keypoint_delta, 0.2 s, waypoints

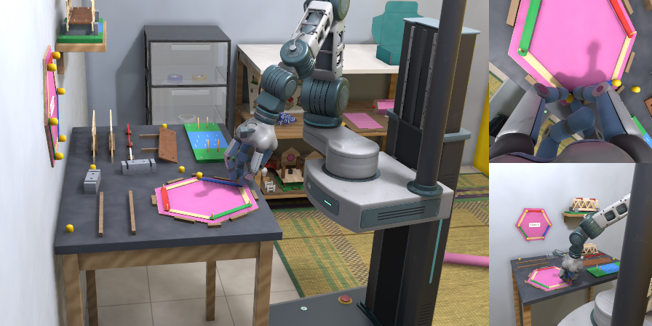R 18 627 1454, -32 95 -5, -27 -4 96, 12, tips 0 -18 157, 20 0 157, 0 13 158, 24 0 98. Camera 1442, 2 38 93, 100 -4 0

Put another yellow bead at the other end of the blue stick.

R500500500499500504501500496t500501500i499500500m500498500r500500500
